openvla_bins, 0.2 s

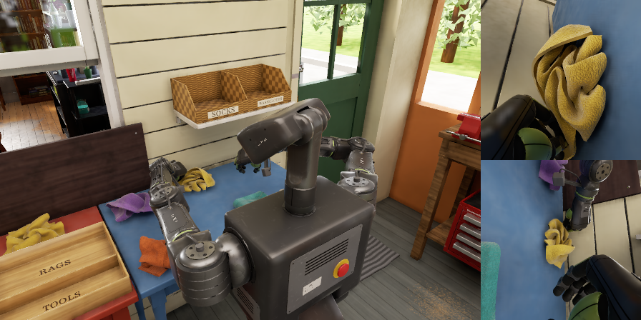R 34 38 1245, 13 48 87, -98 -7 19, 30, tips 15 24 124, 21 69 126, 4 70 125, -13 70 122, -28 72 109. L -280 91 1387, -37 51 78, -64 47 -61, 0, tips 15 -55 121, 21 -59 126, 4 -42 123, -13 -46 122, -28 -49 109. Base. Camera 1536, -2 -89 -46

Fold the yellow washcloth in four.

128 128 128 128 128 128 79 128 128 128 128 128 128 128 128 128 128 128 128 128 128 128 128 124 124 128 127 126 0 128 128 128 128 128 128 128 128 128 128 128 128 128 128 128 128 128 128
